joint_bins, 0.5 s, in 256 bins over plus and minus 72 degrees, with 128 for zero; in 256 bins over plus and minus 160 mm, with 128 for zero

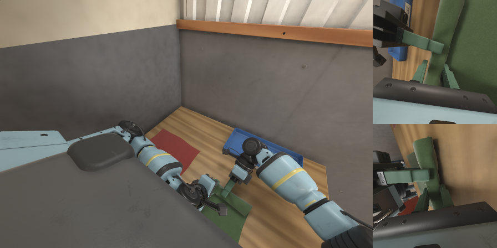R joints 82 0 -79 57 100 -103 -29, 390 32 28, -70 10 -70, 71 -1 -71, 27. L joints 73 36 -101 133 -1 -86 8, 378 77 31, 69 -19 -69, -71 0 -71, 38. Torso joints 449. Base. Camera 154 50 568, 58 44 -69, 60 -80 0

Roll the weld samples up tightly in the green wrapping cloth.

130 135 124 148 122 139 138 3 130 132 127 139 130 121 128 113 129 128 128 128
